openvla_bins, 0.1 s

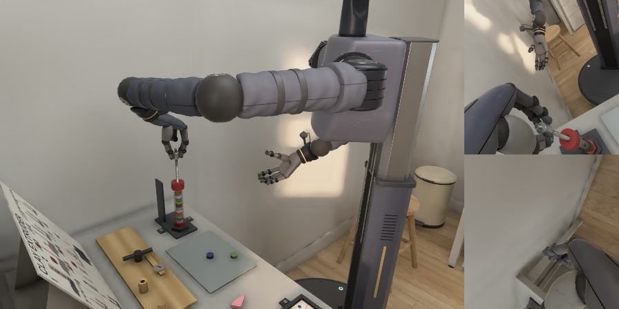R 124 39 1337, -97 -2 -25, -17 78 60, 96, tips 15 -12 123, 21 106 124, 4 106 125, -13 107 122, -28 104 102. L -163 -2 1005, 0 92 39, -73 27 -63, 9, tips 15 -35 125, 24 -58 125, 6 -60 126, -10 -43 56, -22 -42 51. Base. Camera 638, 0 -93 -38

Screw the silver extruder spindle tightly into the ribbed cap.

128 128 128 128 128 128 255 128 128 128 128 128 128 128 128 128 128 128 128 128 128 128 128 128 128 128 156 140 0 128 128 128 128 128 128 128 128 128 128 128 128 128 128 128 128 128 128
